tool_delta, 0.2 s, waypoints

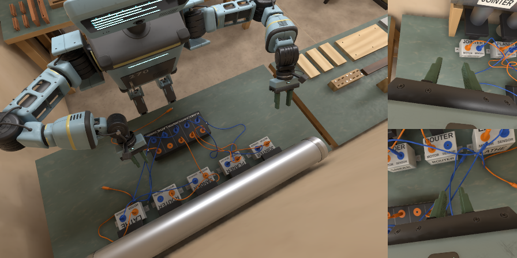R -206 803 183, 25 87 -42, -86 1 -51, 27. L 408 735 429, 18 79 -59, -96 0 -28, 44. Base. Camera 935, 2 92 39, 100 -2 0

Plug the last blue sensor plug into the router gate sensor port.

R500515517501499498500 L499499501500500500500 B500500500
